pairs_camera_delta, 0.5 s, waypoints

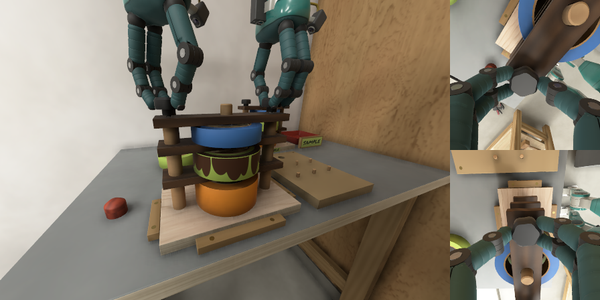R 81 -89 258, 0 95 32, 37 30 -88, 25, tips 0 -22 145, 12 20 146, -12 20 146. L -77 -71 200, -1 95 30, 80 19 -57, 25, tips 0 22 145, 12 -20 147, -12 -20 146. Base. Head -25 18. Camera 1010, 0 -95 -32

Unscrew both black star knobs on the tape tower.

R: position x=-1 y=+0 z=-2 rotation rx=+0.0 ry=-63.5 rz=-21.2 grip=-15 thumb thumb_x=+0 thumb_y=+16 thumb_z=-5 index index_x=+0 index_y=-10 index_z=-3 middle middle_x=+0 middle_y=-11 middle_z=-3 | L: position x=-1 y=-2 z=+1 rotation rx=+0.9 ry=-63.6 rz=-20.7 grip=-15 thumb thumb_x=+0 thumb_y=-16 thumb_z=-6 index index_x=+0 index_y=+12 index_z=-4 middle middle_x=+0 middle_y=+10 middle_z=-4 | base forward=+0 left=+0 turn_left=+0.0
